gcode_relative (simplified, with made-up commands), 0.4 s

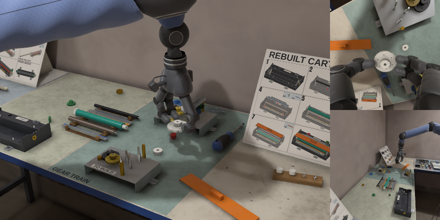R 724 -318 129, 1 0 -100, 9 100 0, 45, tips 0 -35 159, 15 33 160, -15 32 160. Base. Camera 30 -1209 727, 53 73 -44, 80 -60 -4

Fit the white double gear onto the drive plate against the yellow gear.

G91 G1 X-72.2 Y38.2 Z-1.1 A0.1 B0.2 C-29.4 S30.6
